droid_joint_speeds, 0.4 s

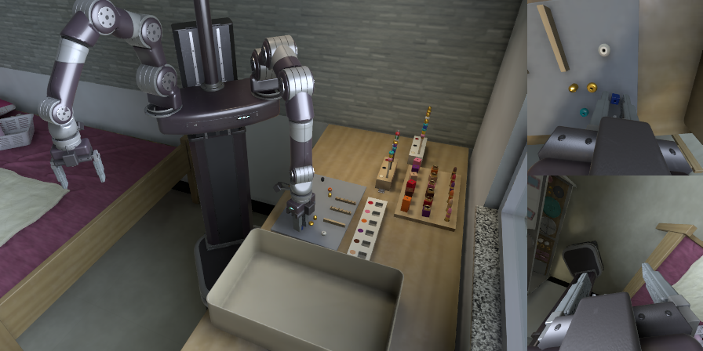R joints 46 6 44 91 0 39 -46, 309 -447 300, 0 0 -100, 0 -100 0, 94. L joints 0 60 32 84 -1 5 33, 411 191 29, 0 0 -100, 53 -85 0, 24. Torso joints 816. Base. Camera 1321 -139 951, -79 18 -59, 26 97 -4

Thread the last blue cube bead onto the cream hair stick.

[0.00, 0.00, 0.00, 0.00, 0.00, 0.00, 0.00, 0.00, 0.00, 0.06, 0.00, -0.05, 0.00, 0.00, 0.00, 0.75, 0.000, 0.000, 0.000, 0.000]
